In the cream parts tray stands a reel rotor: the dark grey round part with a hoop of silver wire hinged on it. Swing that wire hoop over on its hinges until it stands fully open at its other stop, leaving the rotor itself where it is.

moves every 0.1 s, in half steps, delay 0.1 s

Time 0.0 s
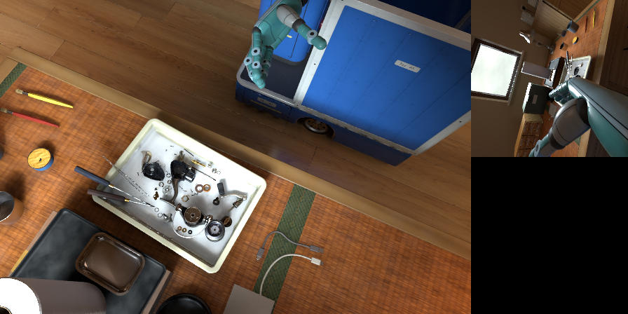C568 R534639359528491404413540471114t518487647i525624648m505625649r485625645l467623622e545528419

hold
Rm500498500
Ri497500500m500477498r500488501l500497501
Ri495500500m500448482r500451492l502474508
Ri494500499m502436454r502430465l507437495
Rm503455449r503442437l509429462
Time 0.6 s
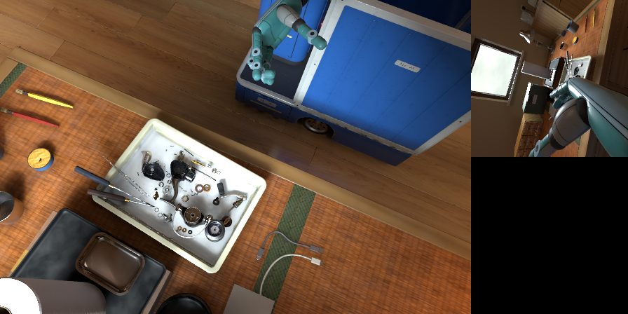C568 R534639359528491404413540471098t518487647i521623648m504583639r485590642l468605629e545528419

Rm502481465r503474445l506454446
Rl501488458
Rm500499492l500500484
Ri499501500r500500498l500502493
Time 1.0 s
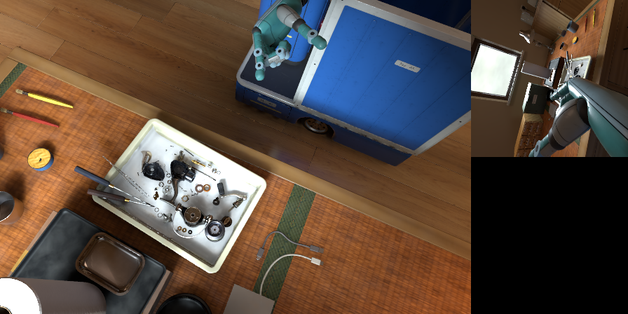C568 R534639359528491404413540471081t518487647i519619649m507552594r488548580l474545576e545528419

R490500487502496503500t500503501i499498500l501501496
R477500467506492510500t500507501i500494500
R459502440511484519500t500510501i500491500
R443504420518478527500t500511500i500490499
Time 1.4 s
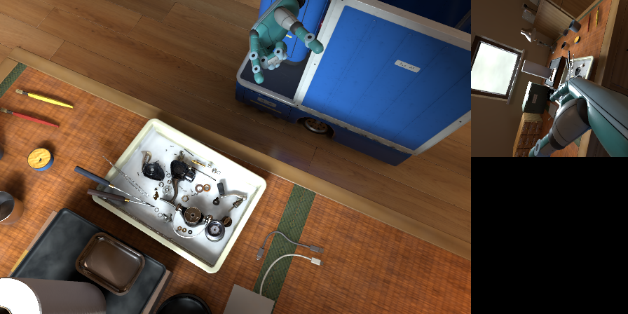C568 R532639356530493405413538469073t518492648i518614650m507552589r488548579l475546571e544527419

R431508403522472534500t500510500i500490500
R425512398526468541500t500510500i500490500
R423518394528466544500t500511500i500490500
R424522391530464545500t500511500i500490500
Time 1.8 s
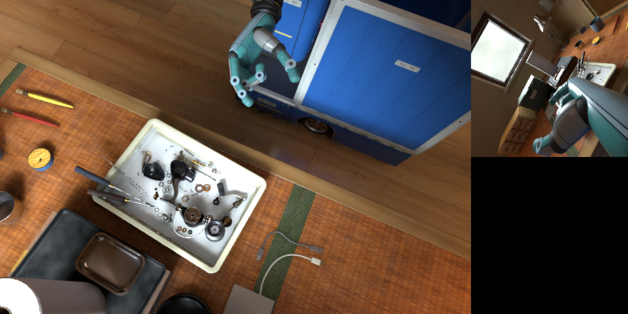C568 R522642341544510411412526460053t518506648i518601649m507552589r488548579l475546571e533525420

R425526393530464545500t500510500i500490500
R425528393530464545500t500510500i500489500
R428532394529464546500t500510500i500490500
R430536393529464546500t500510500i500495500
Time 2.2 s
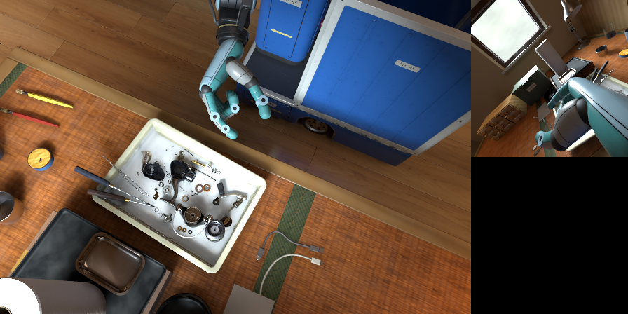C568 R511647325555534424417513445034t518519648i518588649m507552589r488548579l475546571e525525419

R431540395529466546500t500500499
R432542394529466546500t501508499i501489498m500500498r500500498l500500498
R435548394529466546500t500501500i500498500m500501500r500499500l500500499
R436552396528466544500t500503500m500500501r500500501l501500500
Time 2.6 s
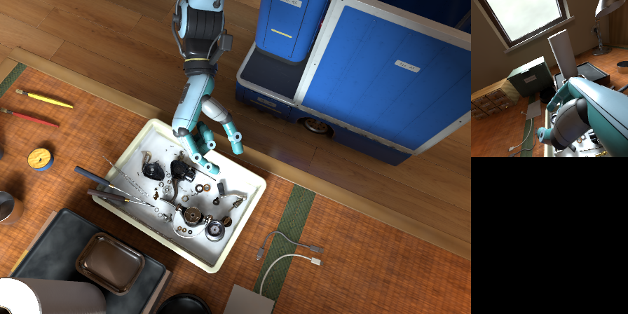C568 R501655309558558443428504431022t518526647i519579649m507552587r488548578l475546570e518530413

R440558399528466544500t500503500i500498500m500500501r500500501l500500501
R442562402528466544500t500513497i501486496m500500497r500501497l500501498
R446568406529466546500t499501500i499501500m500501500r500501500l500500501
R449576411527466547500m500500501r500500501l501500501
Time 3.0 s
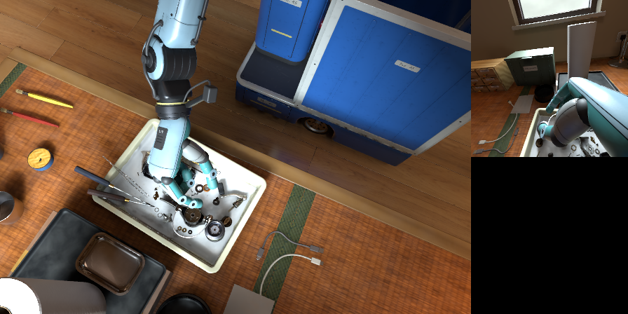C568 R491665294551578464442500418011t518534646i519573647m507552586r488548577l474547569e513539403

R455582422525468543500i499509502
R466584436522472538500t500498501
R479578455517478530500
R489566472511482524500
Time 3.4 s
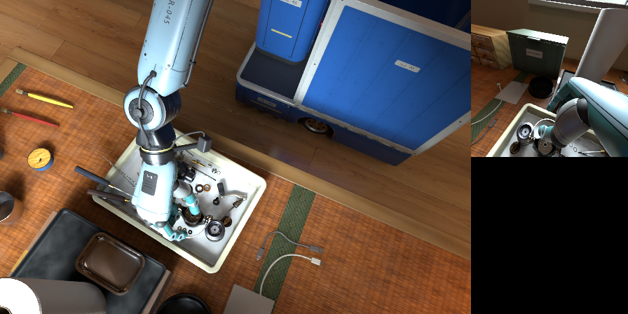C568 R483679284537592484458501409021t517529648i518582649m507552589r488548579l475547571e510551392

R494548485507488517500
hold
hold
hold
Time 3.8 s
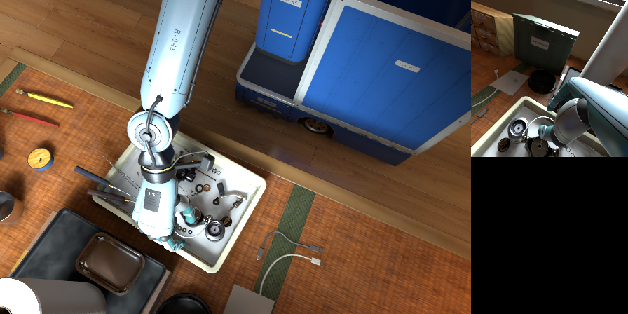C568 R482686281530595490464502407021t517529648i518582649m507552589r488548579l475547571e510559387

R502502499
hold
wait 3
R496502500503504498500
R489504501505506497500
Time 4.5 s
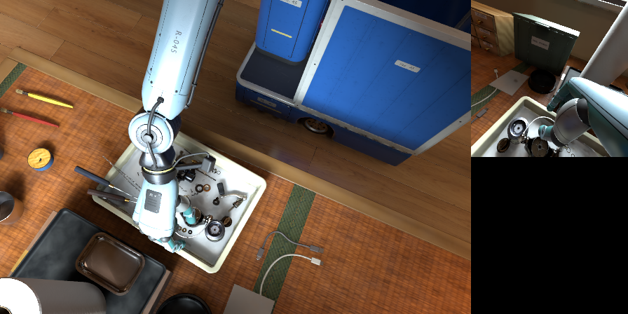C568 R482687281529595490464502407021t517529648i518582649m507552589r488548579l475547571e510559387

R488506502508508498500
R486506503510508497500
R491506500510506497500
R494510501507504496500
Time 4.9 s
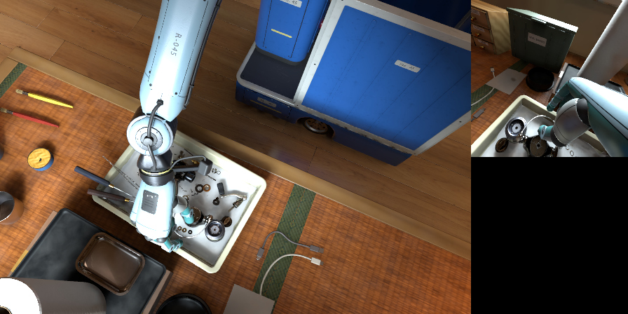C568 R480688281530595492460505408020t517529648i518582649m507552589r488548579l475547571e510560386

R499514503507502496500
R499514503507500496500
R502516503508500498500
R503516505508500498500
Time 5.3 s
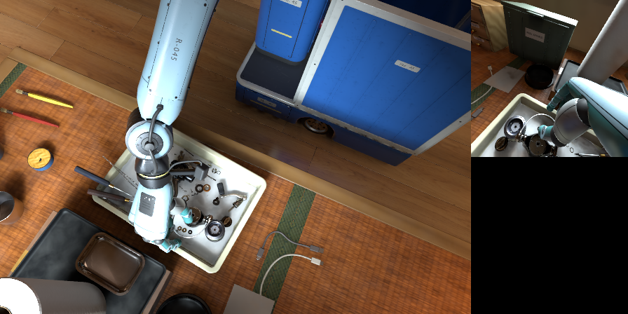C568 R480689282533594496459510409020t517529648i518582649m507552589r488548579l475547571e509562385

R503512505506500499500
R504512507505500497500
R504514507505500497500
R502512508505500497500
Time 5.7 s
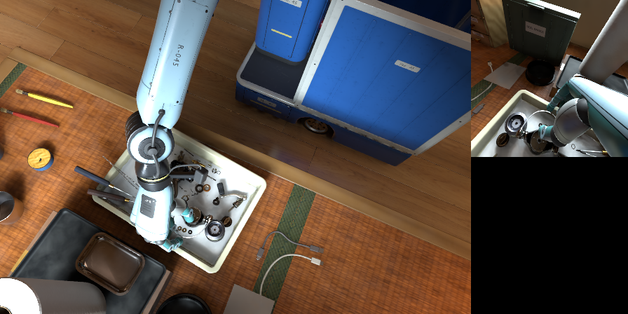C568 R480692283534594499459514410020t517529648i518582649m507552589r488548579l475547571e509563385

R503510510
R503508510504500500500
R506510510
R506510510
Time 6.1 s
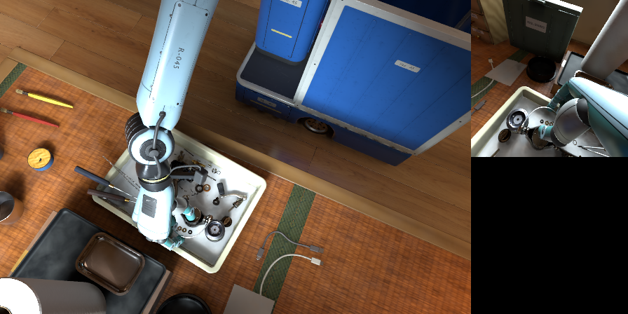C568 R481694284535594502459517410020t517529648i518582649m507552589r488548579l475547571e509564384

R506512510
R502510508
R502512503
R501512502
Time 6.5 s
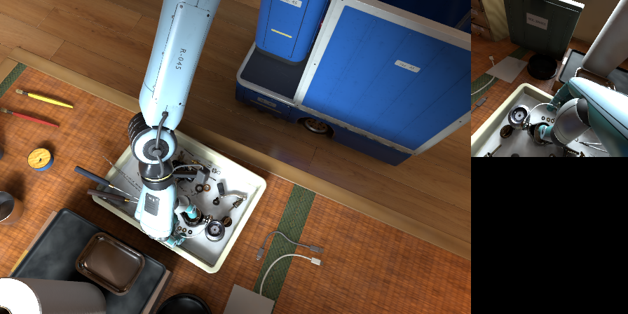C568 R482695286535594503459518410021t517529648i518582649m507552589r488548579l475547571e509564384

R501512502
R500512500
R500510500
R500500500
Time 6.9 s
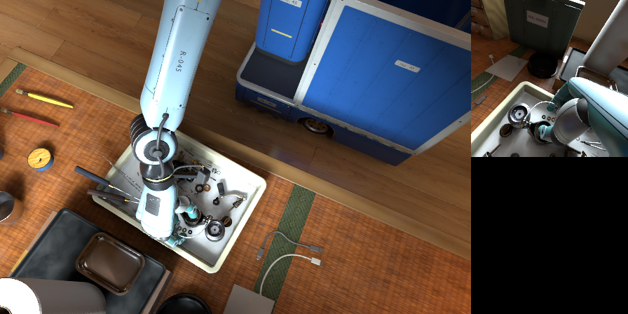C568 R482697286535594503459518410021t518529648i518582649m507552589r488548579l475547571e509566384

hold
hold
hold
hold
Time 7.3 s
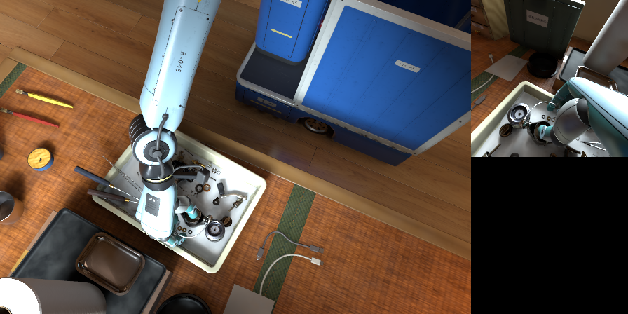C568 R482697286535594503459518410021t518529648i518582649m507552589r488548579l475547571e509566384

hold
hold
R503500501494500501500
R502500503486500503500
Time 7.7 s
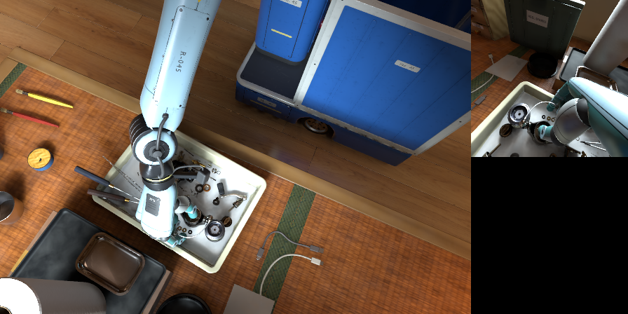C568 R482697286535594503459518410021t518529648i518582649m507552589r488548579l475547571e509566384

R502498503479500507500t500501499
R503498505475500509500
R501496506473500513500
R502496508471500514500
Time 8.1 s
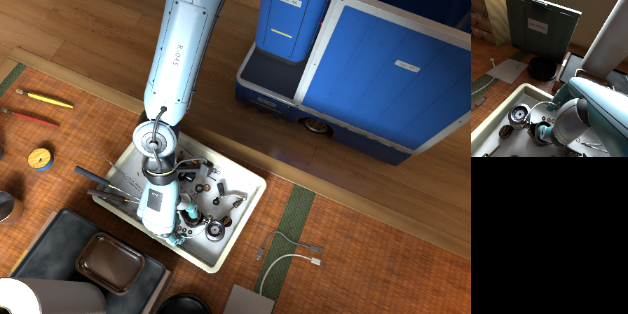C568 R482696286532594494459509409021t518528648i518582649m507552589r488548579l475547571e509564386

R500496509471500514500t500501500
R500496509471502514500
R500498509470502512500t500502500i500497499
R501498511468502513500t500506499i501493498m500500497r500500497l500500498
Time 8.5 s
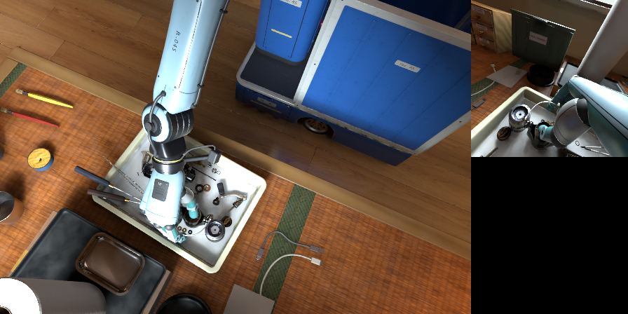C568 R482695286526595481460492409021t518529647i518583649m507552589r488548579l475547571e511564390

R501498511468500513500t500509499i501490498m500500496r500500496l500500497
R503498510468500513500i501491499l501500497
R502496508469500515500i500495499m500500496r500500496l501501497
R502496508469502515500t500501500i500498500m500500496l501501497
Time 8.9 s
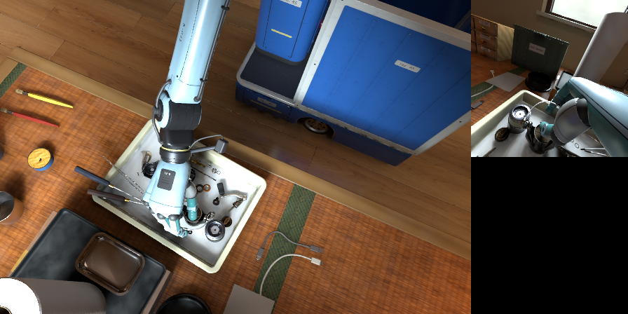C568 R483695287519592466461475411009t519536647i519574647m507552585r488548575l475547568e514568396

R500496509470502512500t500499500i499500500m500500496r500500497l500500497
R500496509470502512500i499502501m500500496r500501497l500500497
R500496509468500513500t499498501m500500499r499502499l500501499
R503496510468500513500t499495501i499507501m500500502r499501501l500500501
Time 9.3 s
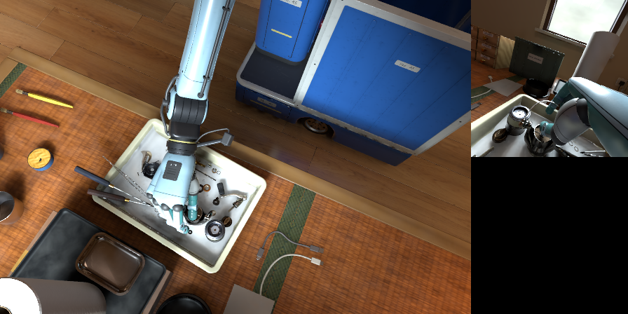C568 R483694288512587452463459417009t519536647i519573648m508552580r489548572l475547565e515572400

R503496510468500513500m500500504r500500503l500500503
R503496510470500512500i500504501
R502498508472500511500t500495501i500504501m500500503r500500502l500500502
R502496508474500510500t500495501m500500503r500500502l500500502
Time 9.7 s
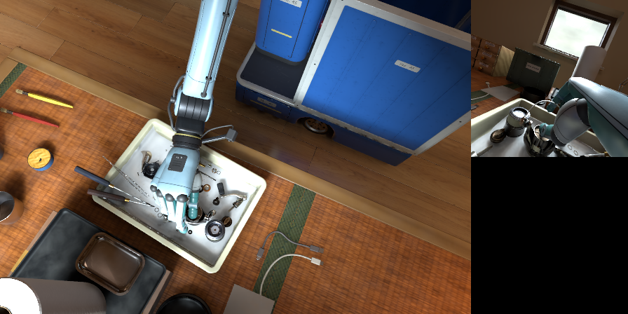C568 R483693288506578438466443425016t518532647i518580649m508552583r488549574l474548567e516577402

R503488510485500506500r500500502l500500502
R504478511497500502500m500500503r500500502l500500502
R507472512505500497500t500497500r500500502
R508472514510500494500t500500499m500500503r500500502
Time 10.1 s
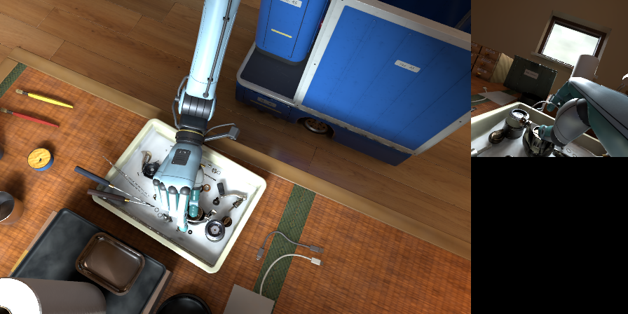C568 R483691290503572431469435430021t518528648i518583650m508552586r488549576l474548569e516579403

R509476516510500494500t500501500l501499501
R508480518511500496500r500499501
R509484520
R509486520506500499500l500500501
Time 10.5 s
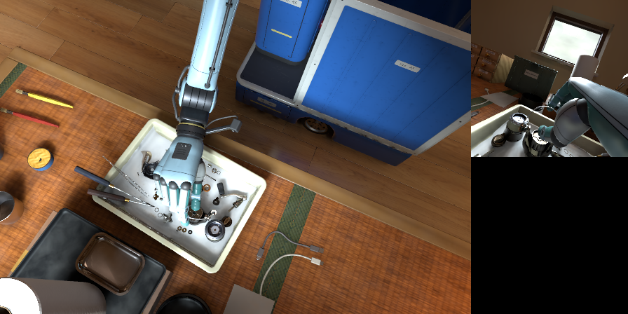C568 R485687292505576435467440427021t518528648i518583650m508552588r488548578l475547570e517573404

R510490522503500498500
R510490522
R510494522
R510496522
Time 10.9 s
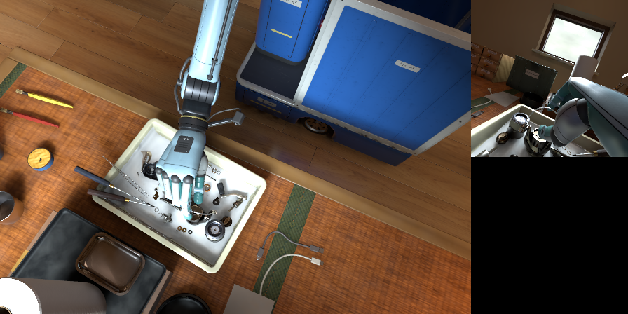C568 R486686296506577437466442426021t518529648i518583650m508552589r488548578l474547571e518568406

R506496515
hold
hold
hold
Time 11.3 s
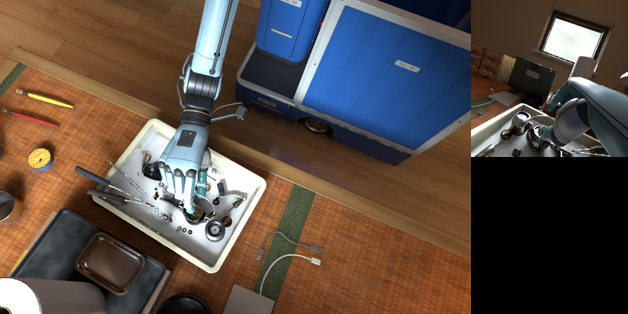C568 R487685298506577437466442426021t518529648i518583650m508552589r488548578l474547571e519567408

hold
R504486507t500498500i500502500
R506472515503500501500t500499500i500500499
R510450526508500498500t500496500i500503500
R514430533513500495500t500499500i500501500
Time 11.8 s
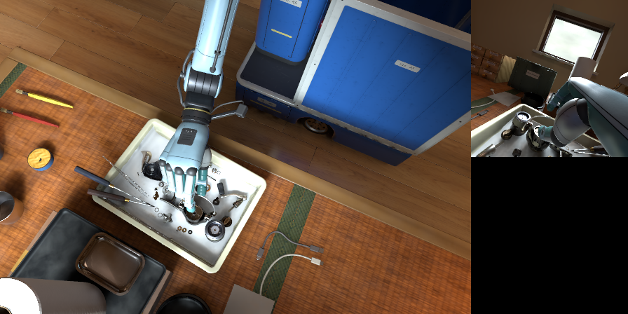C568 R488684299506578437466442426023t518528648i518584649m508552589r488548578l474547571e519565408

R517412538515500494500t500497500i499504500
R517400538517500493500t500494500i499506500
R515396535520500491500t500491500i500509500
R513398527522498490500t500489500i500510500
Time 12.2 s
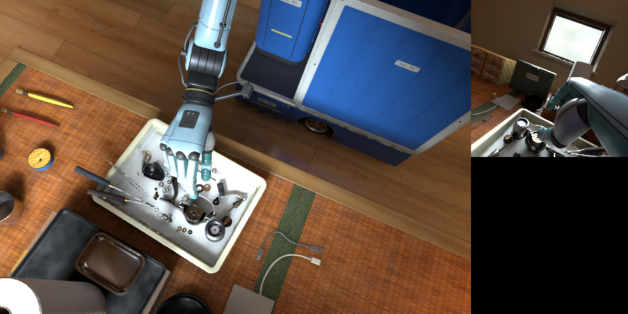C568 R490672305508581442465448422028t518524648i518588649m508552589r488548578l474547571e522551414

R509414520520498491500t500491500i500509500
R506432515517500493500i500505500
R503458510511500496500
hold
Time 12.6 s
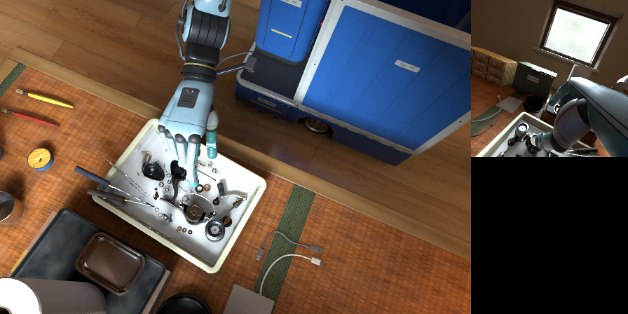C568 R492658309512586451463458417045t517513648i518599649m508552589r488548578l474547571e526536421

hold
hold
hold
hold
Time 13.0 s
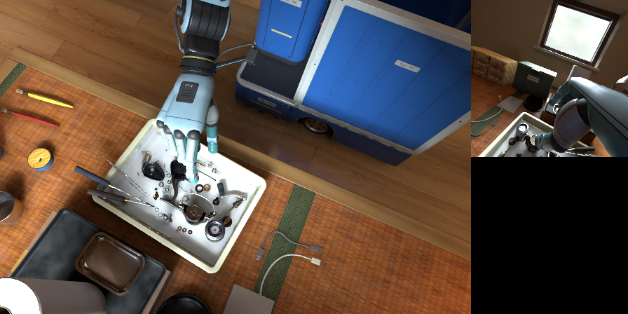C568 R492655310513588453462461416046t518512648i518599649m508552589r488548578l474547571e527533422

hold
hold
hold
hold
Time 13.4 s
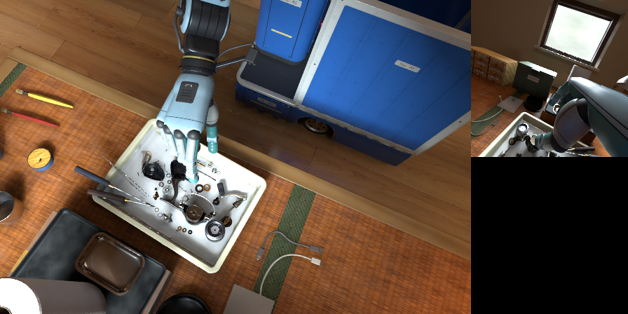C568 R492655310513588453462461416046t518512648i518599649m508552589r488548578l474547571e527533422

hold
hold
hold
hold
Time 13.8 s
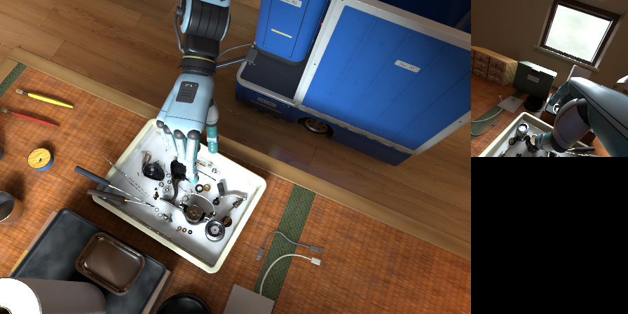C568 R492655310513588453462461416046t518512648i518599649m508552589r488548578l474547571e527533422

done
